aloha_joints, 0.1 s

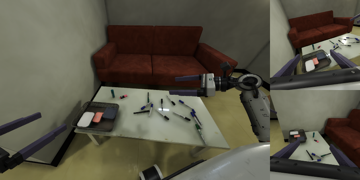R joints -13 43 43 116 -82 75 -39, 444 -374 727, 71 58 -41, 63 -78 -2, 128. L joints -3 17 28 140 -111 85 -28, 433 219 718, 71 -59 -39, -65 -76 -3, 128. Torso joints 63. Head -20 41. Camera 149 -29 1040, 71 -26 -66, -35 -94 0
[-0.050, 0.293, 0.486, 2.439, -1.944, 1.481, -0.496, 1.00, -0.235, 0.759, 0.748, 2.025, -1.438, 1.307, -0.687, 1.00, 0.063, -0.352, 0.720]

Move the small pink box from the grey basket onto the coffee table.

[-0.037, 0.301, 0.487, 2.443, -1.941, 1.490, -0.478, 1.00, -0.230, 0.767, 0.751, 2.026, -1.435, 1.310, -0.675, 1.00, 0.049, -0.352, 0.721]
